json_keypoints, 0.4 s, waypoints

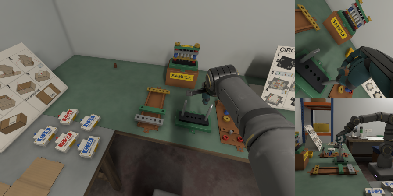R 469 48 947, 4 -14 -99, 100 2 4, 0, tips 14 29 91, 16 46 92, 5 37 57. Base. Camera 20 178 1345, 71 17 -69, 23 -97 0
{"arm": {"points": [463.9, 65.1, 1065.9, 459.0, 47.5, 946.9, 479.0, 47.9, 947.7], "thumb": [14.4, 29.1, 90.5], "index": [16.1, 46.0, 91.5], "middle": [5.2, 36.6, 57.0]}, "base": [0.0, 0.0, 0.000]}

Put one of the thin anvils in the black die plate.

{"arm": {"points": [465.7, 87.3, 990.1, 461.7, 70.3, 871.0, 481.6, 70.3, 872.0], "thumb": [14.6, 31.6, 89.7], "index": [16.1, 43.9, 91.3], "middle": [5.2, 36.6, 57.1]}, "base": [-0.1, 0.0, 0.000]}
